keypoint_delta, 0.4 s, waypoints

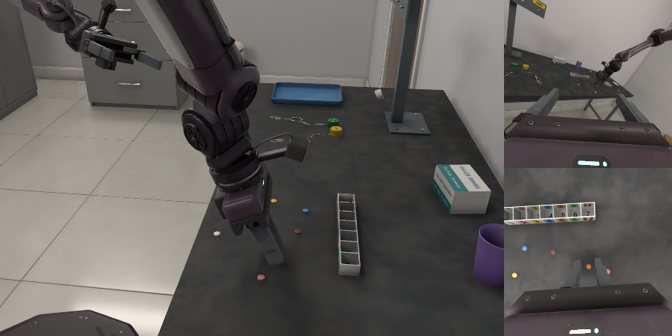R 29 440 553, 37 93 -3, -9 0 -100, 26. L -247 293 990, 71 7 -70, -64 -37 -68, 110. Camera 464, 0 49 87, 100 1 0

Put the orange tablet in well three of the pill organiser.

R500511501498499473502499524 L500500500500500500500500500
